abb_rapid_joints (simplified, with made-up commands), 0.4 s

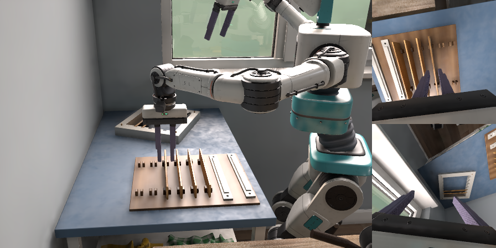R joints 127 35 -89 94 -77 104 -106, 481 -181 388, 33 -8 -94, 26 97 0, 128. L joints 86 61 -88 87 88 -89 -42, 496 394 85, 0 0 -100, 93 38 0, 28. Torso joints 339. Base. Camera 153 1257 572, 28 -88 -38, -95 -31 0
T_ROB_R: MoveAbsJ [127.3,35.4,-89.4,94.0,-76.8,104.1,-106.2], v10, fine, tool0;
T_ROB_R: g_MoveTo 128.0;
T_ROB_L: MoveAbsJ [85.8,61.3,-87.7,86.5,88.1,-88.5,-42.5], v10, fine, tool0;
T_ROB_L: g_MoveTo 27.9;
Set_torso [339.3];
Set_base [0.0,0.0,0.0];

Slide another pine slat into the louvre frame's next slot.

T_ROB_R: MoveAbsJ [127.1,35.5,-89.4,94.3,-76.9,103.9,-106.0], v10, fine, tool0;
T_ROB_L: MoveAbsJ [85.6,61.2,-88.3,86.6,87.9,-87.6,-42.3], v10, fine, tool0;
Set_torso [341.0];
Set_base [-0.2,0.0,0.0];
